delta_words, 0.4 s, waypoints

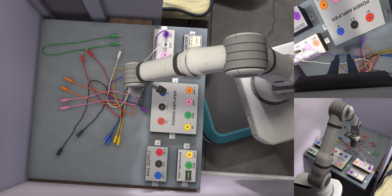R -19 1303 178, 11 99 1, -39 5 -92, 21. Base. Camera 1427, -1 100 10, 100 1 0

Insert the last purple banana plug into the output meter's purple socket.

R left 25 down 28 near 42 tipnear 13 cw 15 tipright 16 B500500500
